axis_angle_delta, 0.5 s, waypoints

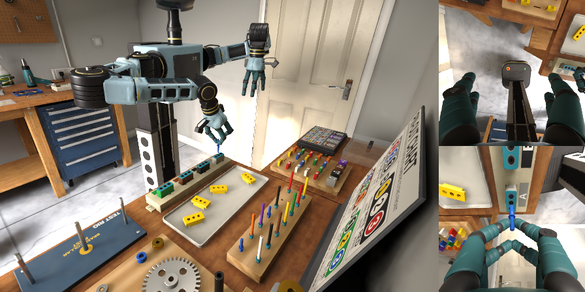R 378 -168 123, 8 41 -91, -98 18 0, 1, tips 19 -8 131, 19 9 132, -19 5 124, -19 -5 124. L 407 68 262, 0 0 -100, 0 -100 0, 112, tips 19 66 131, 19 -66 131, -19 -66 131, -19 66 131. Base. Camera 738 -850 482, -42 78 -46, 88 48 2

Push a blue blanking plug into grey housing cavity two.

right position: 0.3 0.2 -0.8; rotation: -0.63 0.78 0.00 1.5; gripper: 0.0; thumb: 0.0 0.8 -0.3; index: 0.0 -1.2 -0.6; middle: 0.0 -1.7 -1.2; ring: 0.0 1.8 -1.1
left position: 0.0 0.0 0.0
base: 0.0 0.0 0.0
